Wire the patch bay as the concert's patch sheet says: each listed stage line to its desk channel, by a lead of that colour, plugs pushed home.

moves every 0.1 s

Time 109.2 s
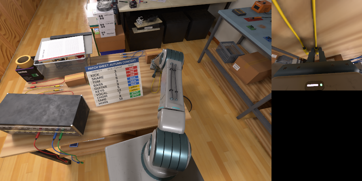C554 R546716462515586548404501528013e538604370 E483554

hold
R499501500
R499493500
R499482500
R500465500
R500455499
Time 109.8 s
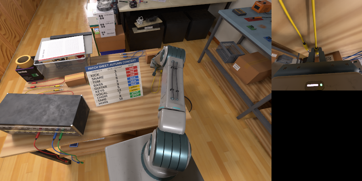C554 R545708461514586549404500528013e538597368 E483554

R500449499
R500449499
R501449500
R500450500e512469487
R500449500
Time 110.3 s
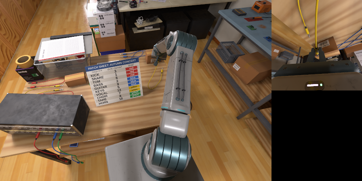C554 R545684461514586548404500528013e542578363 E483554

R500449500
R499449499
R499453499
R500470500
hold
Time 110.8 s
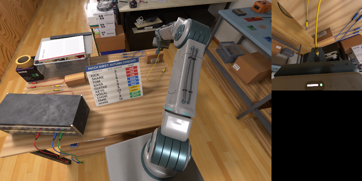C554 R545658461514586548404500527013e545565356 E483554

R500500501
hold
hold
hold
hold
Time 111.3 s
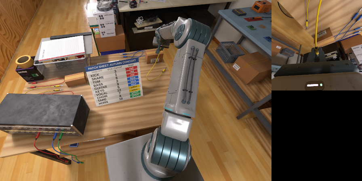C554 R545658461514586548404500528013e545565356 E483554

hold
hold
hold
hold
hold
hold
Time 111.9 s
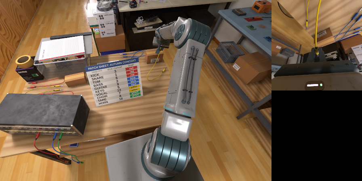C554 R545658461514586548404500528013e545565356 E483554

R501496500
R501492501
R502484502
R502477503
R503470504500499500500
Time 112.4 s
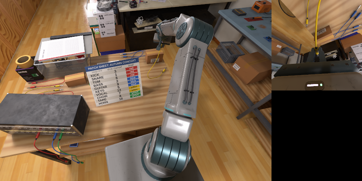C554 R546650462514586548404500527013e546563354 E483554

R503467504e508494493
R504465503e508494493
R504462503500499501500e505492493
R503456500e502487491
R504450497500499500500e502484489
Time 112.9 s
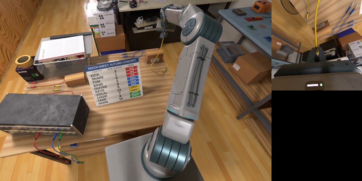C554 R548629463512586549403500526013e548558350 E483554

R504443493
R504439491499499500500
R503437488499498500500
R503437486
R502437482500498500500
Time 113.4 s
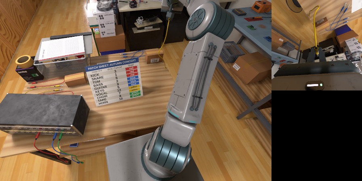C554 R550597458511587548403500523013e548548342 E483554

R501438478e500481481
R501440473500499500500
R500442469499499500500
R498443465499498500500
R496444462
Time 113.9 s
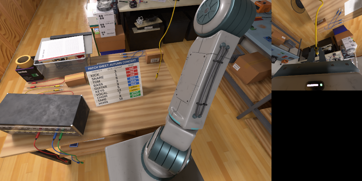C554 R550566442510587548402500520013e546536329 E483554

R494447459500498500500
R491449458500497500500
R487454460499497500500
R485460465499496500500
R482467471499495500500
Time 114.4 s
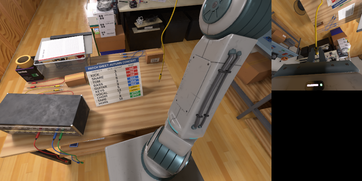C554 R543541422507587549401500514013e541526313 E483554

R479471475499495500500e494493486
R475474478500495500500e493494489
R472476480500494500500
R466479481500493500500
R462482482500493500500
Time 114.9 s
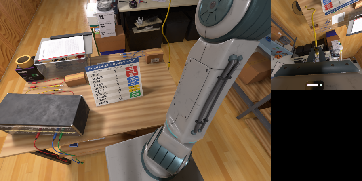C554 R528528411502587550400500504013e536522307 E483554

R457488485499492500500
R453493488499491501500
R450498490500491501500
R448499490500491500500
R445499488500491500500
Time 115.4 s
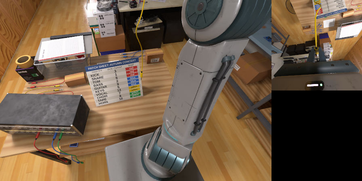C554 R502525405494587549401500488013e530521305 E483554

R444500488500492500500
R443500485500492500500e489500503
R442499482500492500500e489501505
R445500480500492501500e488501503
R450500480500493501500
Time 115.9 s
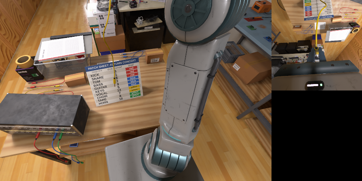C554 R473526396487587547404500474013e523521306 E483554

R458500480500495500500
R464500482500495500500
R467500484500496500500
R469500485500496501500
R473500485500497501500
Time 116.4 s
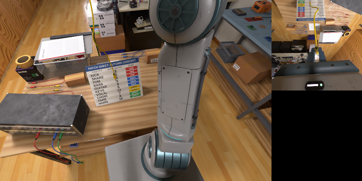C554 R454526387483587546406500466013e517521307 E483554

R477499486500497500500
R484499489
R490500494500499500500
R496500497
hold
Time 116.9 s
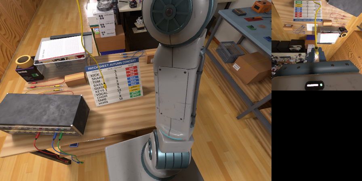C554 R447526383482587546407500464013e514522307 E483554

hold
hold
hold
hold
hold
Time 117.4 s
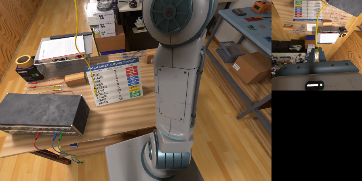C554 R447526383482587546407500464013e514522307 E483554

R497500498499499500500
R493501495
R487501490500498500500
R482500484500498500500
R479499478500497500500
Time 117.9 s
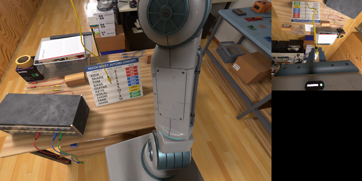C554 R442526379481587545408500462013e512522307 E483554

R478500475500497500500
R478500472500496500500
R478499469500496500500
R475500464499496500500e494499494
R471500458499495500500e492499494
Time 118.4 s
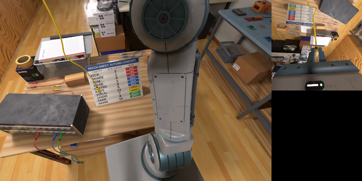C554 R429526362478587543411500455013e509521303 E483554

R468500452499494500500e490500493
R466500446500493500500e487500492
R465502443500493500500
R465505443500494501500
R467511446499495501500
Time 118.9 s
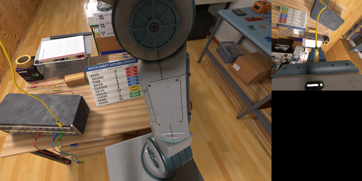C554 R410527333473587541416500445013e502521298 E483554

R470517449499496500500
R475523454
R480529458
R485532462
R488535465
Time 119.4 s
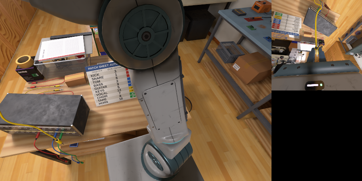C554 R399542310473587540417500443013e497521294 E483554

R489540469500501500500e498500498
R489545473499503500500
R491553478499505500500
R494559483499506500500
R499563488500507500500
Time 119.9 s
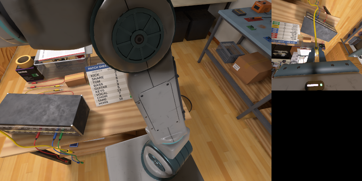C554 R394566299475587542414500449013e494522293 E483554

R502566492500508501500e491505504
R503567494499509501500e486507507
R504567494499509500500e481509508
R505567494499509500500
R506568494500509500500
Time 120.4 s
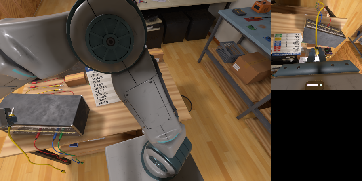C554 R396605295483587546406500466013e486526296 E483554

R506567495500509500500
R506567495499509500500e467519508
R506567495499510500500e464523508
R506567495499510500500e462527505
R505567495500509500500e462530503
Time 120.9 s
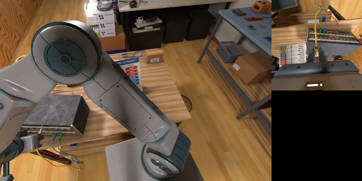C554 R399637292491587548402500481013e468537299 E483554

R505567498500508500500e462533502
R504567502499507500500e464535503
R504565505499507500500e466536503
R504559507500506500500e471535503
R503552506500505501500e475533502
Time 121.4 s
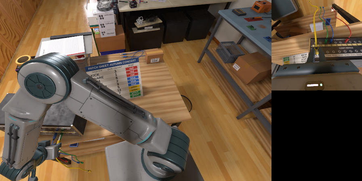C554 R401675294498587549400501495013e450555300 E483554

R503544504500504501500e480530501
R502538502499504500500
R502535503499504500500
R502533505500503500500
R501529508
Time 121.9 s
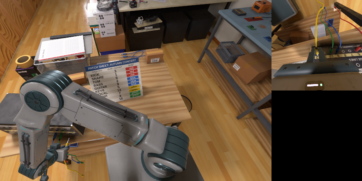C554 R402694296501587549400500502013e441570301 E483554

R501524510500501500500
R501516509
R501509506
R500504503
R500501501
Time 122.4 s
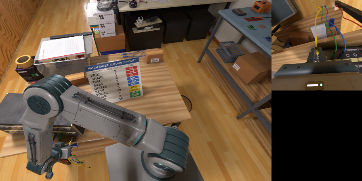C554 R403701299502587549400500503013e438575302 E483554

hold
hold
hold
hold
hold
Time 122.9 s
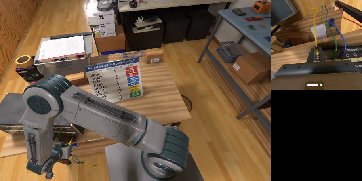C554 R403701299502587549400500503013e438575302 E483554

hold
hold
hold
hold
hold
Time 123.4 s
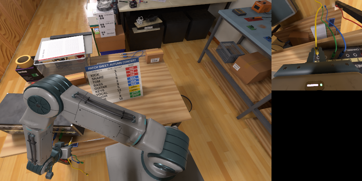C554 R403701299502587549400500503013e438575302 E483554

hold
hold
hold
R500500503501500500500
R500501505
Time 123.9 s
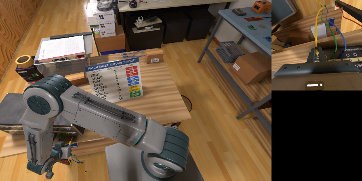C554 R403701300502587549400500503013e438575302 E483554

R500501506501500500500
R499501506502500500500
R499500506
R500500506502500500500
R500500507
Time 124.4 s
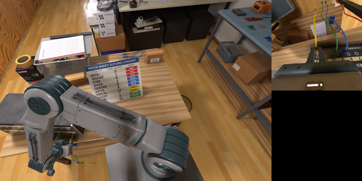C554 R402701303502586551400500503013e438576302 E483554

R500500506e501501505
R500500506e501501506
R500500506e501501505
R500500506
R500500506
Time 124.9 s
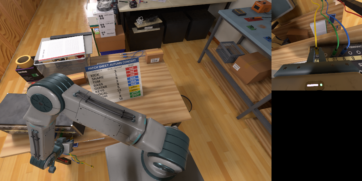C554 R402702307502586552400500503013e438576304 E483554

R500499506
R500499506
R500500507501500501500
R500500509
R500499509
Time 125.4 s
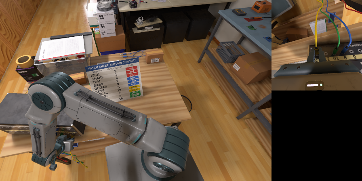C554 R402702309501585552400500503013e439576305 E483554

R500499508
R500499509
R500499511
R500500513
R500500515
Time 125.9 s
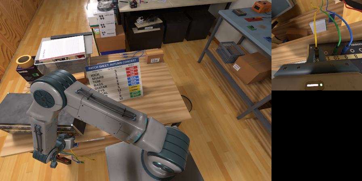C554 R403702312501586551400500503013e440576307 E483554

R500500513
R500500510
hold
hold
R500500507
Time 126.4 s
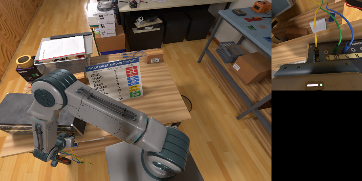C554 R403702313501586551400500503013e440576308 E483554

hold
hold
hold
hold
hold
